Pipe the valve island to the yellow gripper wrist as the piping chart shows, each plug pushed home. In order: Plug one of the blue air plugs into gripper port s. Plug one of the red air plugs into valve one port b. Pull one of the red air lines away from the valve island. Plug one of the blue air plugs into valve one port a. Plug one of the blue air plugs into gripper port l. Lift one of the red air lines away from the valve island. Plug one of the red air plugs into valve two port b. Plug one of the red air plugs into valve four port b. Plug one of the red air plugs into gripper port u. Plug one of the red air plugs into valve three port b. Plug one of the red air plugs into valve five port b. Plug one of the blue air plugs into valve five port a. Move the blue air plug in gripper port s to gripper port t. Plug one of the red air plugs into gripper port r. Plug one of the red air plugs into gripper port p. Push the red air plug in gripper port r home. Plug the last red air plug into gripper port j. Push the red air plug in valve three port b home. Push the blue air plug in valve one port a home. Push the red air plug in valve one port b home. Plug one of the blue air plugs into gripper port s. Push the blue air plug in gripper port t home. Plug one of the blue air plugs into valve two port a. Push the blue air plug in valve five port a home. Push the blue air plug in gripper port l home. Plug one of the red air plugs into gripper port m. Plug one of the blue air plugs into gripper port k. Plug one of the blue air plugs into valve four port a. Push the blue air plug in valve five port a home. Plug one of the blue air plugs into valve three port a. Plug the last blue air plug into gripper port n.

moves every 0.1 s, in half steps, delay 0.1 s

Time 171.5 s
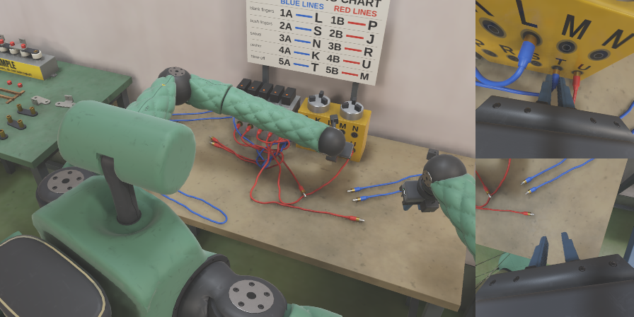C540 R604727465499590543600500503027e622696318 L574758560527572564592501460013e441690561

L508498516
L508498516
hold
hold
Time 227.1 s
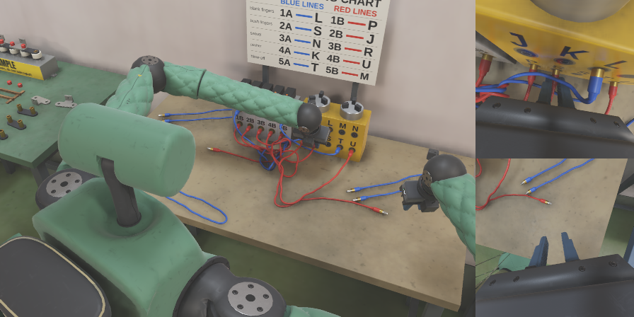C540 R604727465499590543600500503027e622696318 L555757569521586546591499459012e422682566

L501500506
L502500508
L501500513
L502500514
L501502511502500499500
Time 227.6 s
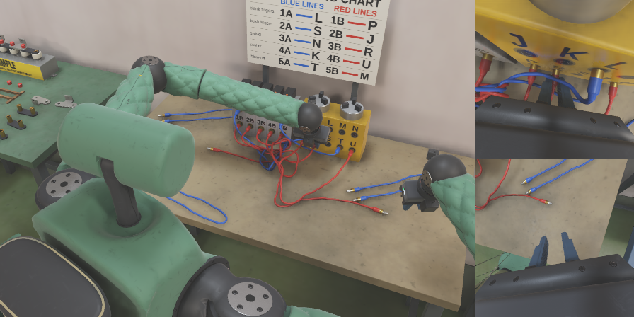C540 R604727465499590543600500503027e622696318 L555757569521587545591499459012e422683566

L500502509
hold
hold
hold
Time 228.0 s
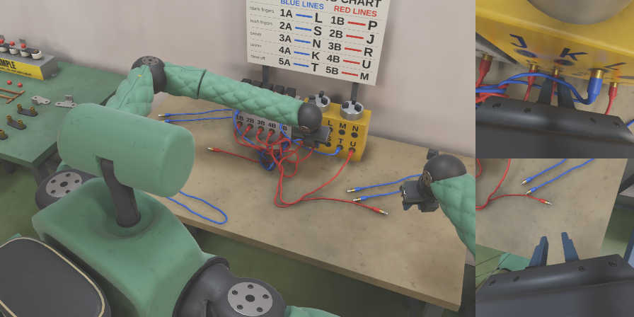C540 R604727465499590543600500503027e622696318 L555757569521586546591499459012e422683566

L497498499500500500500
hold
hold
hold
L496496497
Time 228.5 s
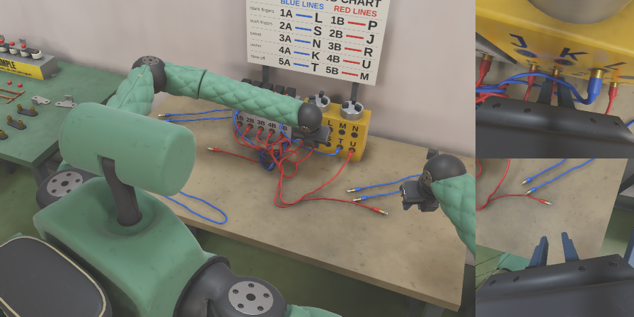C540 R604727465499591542600500503027e622696318 L555757569521586546591499459012e422682566

hold
hold
hold
L497496499500500500500
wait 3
